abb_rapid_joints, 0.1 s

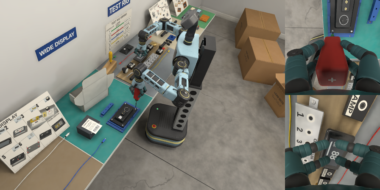R joints 75 49 -80 117 -100 93 -113, 412 -157 102, 0 0 -100, 100 0 1, 9, tips 19 -13 109, 19 12 109, -19 13 109, -19 -12 109. L joints 91 101 -75 123 -80 103 5, 327 415 221, -1 -3 -100, 95 -31 0, 30, tips 19 23 129, 19 -24 130, -19 -25 131, -19 26 131. Torso joints 673. Base. Camera 214 1400 1299, 5 -67 -74, -97 -20 11
T_ROB_R: MoveAbsJ [74.5,49.5,-79.9,117.4,-100.1,92.9,-113.1], vmax, fine, tool0;
T_ROB_R: g_MoveTo 8.6;
T_ROB_R: Set_thumb [18.6,-12.5,109.0];
T_ROB_R: Set_index [18.6,12.3,108.9];
T_ROB_R: Set_middle [-18.6,12.6,108.7];
T_ROB_R: Set_ring [-18.6,-12.1,109.3];
T_ROB_L: MoveAbsJ [90.9,100.8,-75.0,123.1,-79.7,103.3,5.4], vmax, fine, tool0;
T_ROB_L: g_MoveTo 30.4;
T_ROB_L: Set_thumb [19.3,22.8,129.2];
T_ROB_L: Set_index [18.6,-23.8,130.3];
T_ROB_L: Set_middle [-18.6,-25.4,130.7];
T_ROB_L: Set_ring [-18.6,25.8,130.5];
Set_torso [672.8];
Set_base [0.0,0.0,0.0];

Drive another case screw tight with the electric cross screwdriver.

T_ROB_R: MoveAbsJ [74.5,49.5,-79.9,117.5,-100.1,92.8,-113.1], vmax, fine, tool0;
T_ROB_R: g_MoveTo 8.5;
T_ROB_R: Set_thumb [18.6,-12.6,109.1];
T_ROB_R: Set_index [18.6,12.4,109.0];
T_ROB_R: Set_middle [-18.6,12.7,108.6];
T_ROB_R: Set_ring [-18.6,-12.3,109.5];
T_ROB_L: MoveAbsJ [90.0,101.2,-75.9,123.1,-80.1,101.6,5.0], vmax, fine, tool0;
T_ROB_L: g_MoveTo 15.5;
T_ROB_L: Set_thumb [18.6,-1.4,118.9];
T_ROB_L: Set_index [19.6,14.8,109.5];
T_ROB_L: Set_middle [-18.6,15.4,108.8];
T_ROB_L: Set_ring [-18.6,-14.6,109.5];
Set_base [-0.2,0.0,0.0];
